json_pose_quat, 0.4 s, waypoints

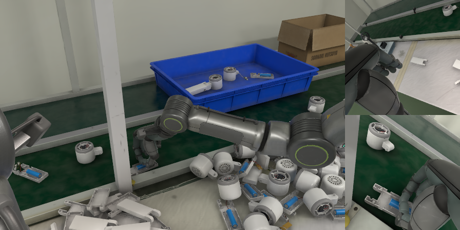R 784 -335 10, 9 11 -99, 81 -59 0, 0, tips 20 49 126, 23 60 129, 8 52 78, -11 49 70, -26 49 63. L 729 267 302, 0 0 -100, -100 0 0, 114, tips 18 13 147, 25 -124 148, 5 -125 149, -15 -125 145, -33 -123 122. Camera 424 383 630, 30 -82 -49, -94 -33 -2
{"right": {"position": [0.784, -0.335, 0.010], "rotation": [0.031, -0.890, -0.451, -0.064], "gripper": 0.000, "thumb": [0.020, 0.049, 0.126], "index": [0.023, 0.060, 0.129], "middle": [0.008, 0.052, 0.078], "ring": [-0.011, 0.049, 0.070], "little": [-0.026, 0.049, 0.063]}, "left": {"position": [0.729, 0.267, 0.302], "rotation": [0.001, 0.707, -0.707, -0.001], "gripper": 0.114, "thumb": [0.018, 0.013, 0.147], "index": [0.025, -0.124, 0.148], "middle": [0.005, -0.125, 0.149], "ring": [-0.015, -0.125, 0.145], "little": [-0.033, -0.123, 0.122]}}

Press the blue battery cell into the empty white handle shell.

{"right": {"position": [0.781, -0.335, 0.015], "rotation": [0.033, -0.890, -0.450, -0.063], "gripper": 0.001, "thumb": [0.023, 0.065, 0.118], "index": [0.026, 0.045, 0.118], "middle": [0.008, 0.053, 0.075], "ring": [-0.013, 0.051, 0.066], "little": [-0.026, 0.050, 0.061]}, "left": {"position": [0.729, 0.266, 0.302], "rotation": [0.000, 0.707, -0.707, -0.001]}}
